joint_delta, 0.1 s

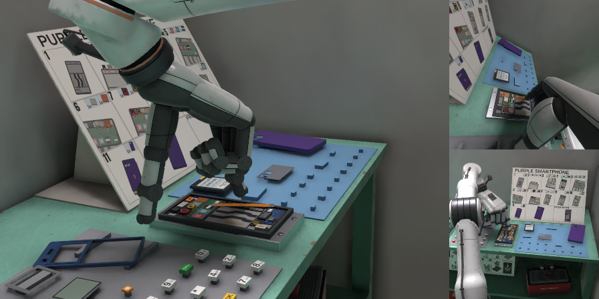R joints -19 34 62 -76 135 80, 643 88 824, 2 5 -100, -40 -92 -5, 92, tips 21 -12 176, 22 140 179, 9 61 106, -14 57 94, -30 56 85. Torso joints 238. Base. Camera 281 654 1098, 47 -83 -30, -88 -47 -5

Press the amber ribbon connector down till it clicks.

R492470551534426511505t500496499i500509497m500500500r499500500l500500500 B500500500
